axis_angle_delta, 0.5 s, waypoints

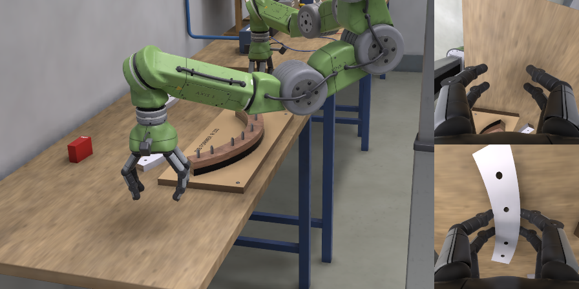R 505 -533 46, 0 -1 -100, -3 100 -1, 37, tips 18 -26 146, 18 27 146, -18 27 146, -18 -27 146. L 403 426 116, 0 0 -100, 97 24 0, 66, tips 19 41 147, 18 -41 146, -18 -40 146, -18 41 146. Base. Camera -196 1526 710, 36 -85 -37, -93 -37 -5

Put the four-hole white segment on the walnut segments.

right position: -0.7 8.1 6.9; rotation: 0.03 0.04 1.00 9.1; gripper: 2.3; thumb: 0.0 2.7 -1.1; index: 0.0 -3.9 -1.8; middle: 0.0 -3.9 -1.8; ring: 0.0 3.7 -1.7
left position: -0.1 0.1 0.0; gripper: 6.6; thumb: 0.0 0.0 0.0; index: 0.0 -0.1 0.0; middle: 0.0 -0.1 0.0; ring: 0.0 0.0 0.0
